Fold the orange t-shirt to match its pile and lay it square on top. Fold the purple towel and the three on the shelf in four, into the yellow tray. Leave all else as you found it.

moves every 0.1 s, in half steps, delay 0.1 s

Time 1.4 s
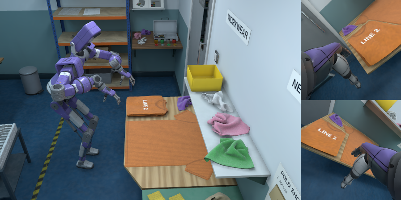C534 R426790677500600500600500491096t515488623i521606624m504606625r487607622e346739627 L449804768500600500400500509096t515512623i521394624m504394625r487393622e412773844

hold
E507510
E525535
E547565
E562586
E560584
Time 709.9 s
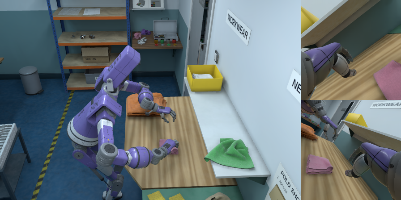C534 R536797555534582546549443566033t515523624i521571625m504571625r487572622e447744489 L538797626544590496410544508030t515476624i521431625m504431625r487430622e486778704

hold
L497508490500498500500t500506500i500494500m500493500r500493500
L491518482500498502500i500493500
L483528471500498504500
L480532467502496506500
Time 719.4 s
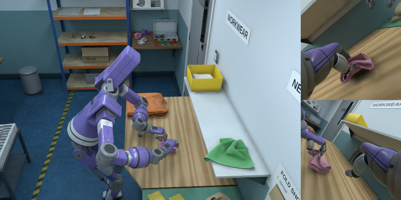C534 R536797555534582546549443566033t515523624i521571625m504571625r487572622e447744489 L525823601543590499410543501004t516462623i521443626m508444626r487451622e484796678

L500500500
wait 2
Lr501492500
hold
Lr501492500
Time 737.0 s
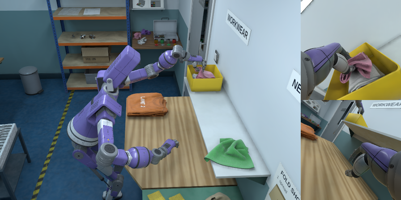C534 R536797555534582546549443566033t515523624i521571625m504571625r487572622e447744489 L590714663540592502408540495003t516462624i521443626m508444626r487422621e503731691

L496504500499500510500
L496504500499500510500
L496502500500500508500
L496502500500500508500
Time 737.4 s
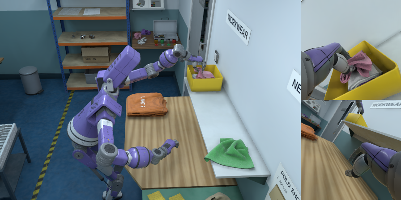C534 R536797555534582546549443566033t515523624i521571625m504571625r487572622e447744489 L589715663533594502406533495003t516462624i521444626m508444626r487422621e504729689

L498502500500500508500
L498502500500500508500
L498502500500500508500
L498502500500500506500
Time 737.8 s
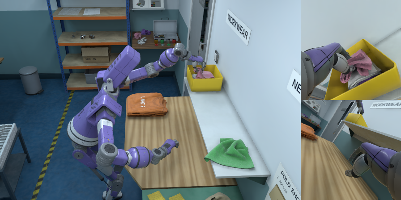C534 R536797555534582546549443566033t515523624i521571625m504571625r487572622e447744489 L588716663528596501404528495003t516462624i521444626m508444626r487422621e504727688

L498500500500500506500
L498500500
L498500500500500504500
hold
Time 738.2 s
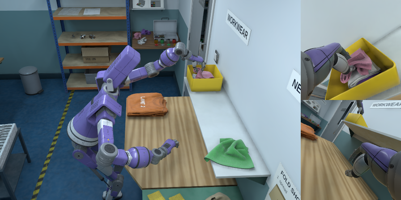C534 R536797555534582546549443566033t515523624i521571625m504571625r487572622e447744489 L588716663524597501403524495003t516462624i521444626m508444626r487422621e504726686

hold
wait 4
L502496500500500498500
L504490500500500496500
L504484498500500492500
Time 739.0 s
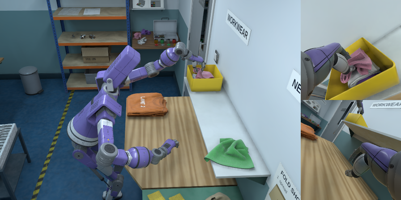C534 R536797555534582546549443566033t515523624i521571625m504571625r487572622e447744489 L588716663524597501403524495003t516462624i521444626m508444626r487422621e504725686

L504480496501500490500
L504482496501500490500
L504482496501500488500
L502486494501500486500
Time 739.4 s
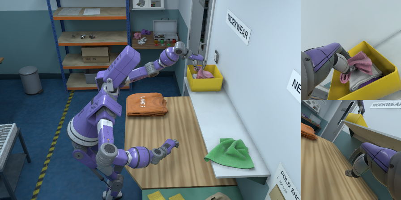C534 R536797555534582546549443566033t515523624i521571625m504571625r487572622e447744489 L589713662529596502404529495003t516462624i521444626m508444626r487422621e504725686

L500488492501500488500
L501490486500500492500
L501492478
L501496474
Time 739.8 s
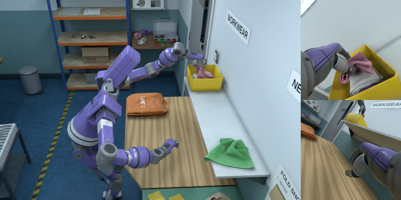C534 R536797555534582546549443566033t515523624i521571625m504571625r487572622e447744489 L590709661537593502407537495003t516462624i521444626m508444626r487422621e504726687

L501498478
L501500486
L500500496
hold
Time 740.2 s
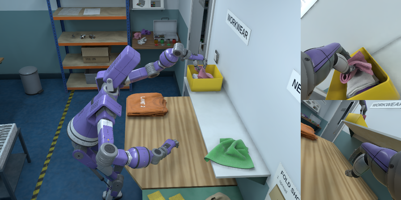C534 R536797555534582546549443566033t515523624i521571625m504571625r487572622e447744489 L590709656537593502407537495003t516462624i521444626m508444626r487422621e505726684

hold
L500504502500500502500
L500510502500500504500e498498506
L500514504500500506500
L500516508500500508500
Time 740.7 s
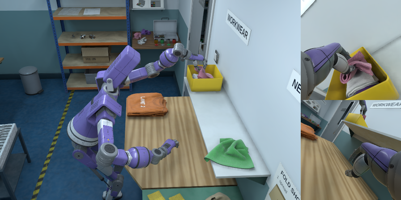C534 R536797555534582546549443566033t515523624i521571625m504571625r487572622e447744489 L590710656536593502407536495003t516462624i521444626m508444626r487422621e505726685

L499518510499500510500
L497518512499500510500
L497516514499500510500
L497516516499500510500
